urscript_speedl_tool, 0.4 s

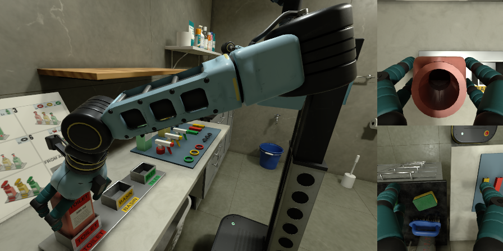R 237 121 1150, 0 100 0, -43 0 -90, 112, tips 19 -66 131, 19 66 131, -19 66 131, -19 -66 131. L -231 281 285, -44 87 19, 40 0 91, 68, tips 19 42 131, 19 -42 131, -19 -42 131, -19 42 131. Base. Camera 376, 1 34 94, 100 -4 0

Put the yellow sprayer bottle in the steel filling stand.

speedl(in_tool([0.000, 0.000, 0.000, 0.00, 0.00, 0.00]), a=5) # right
rq_move(0) # right
set_thumb([0.000, 0.000, 0.000]) # right
set_index([0.000, 0.000, 0.000]) # right
set_middle([0.000, 0.000, 0.000]) # right
set_ring([0.000, 0.000, 0.000]) # right
speedl(in_tool([0.002, 0.000, -0.007, 0.00, 0.00, 0.00]), a=5) # left
rq_move(101) # left
set_thumb([0.000, 0.000, 0.000]) # left
set_index([0.000, 0.000, 0.000]) # left
set_middle([0.000, 0.000, 0.000]) # left
set_ring([0.000, 0.000, 0.000]) # left
set_base([0.000, 0.000, 0.000])
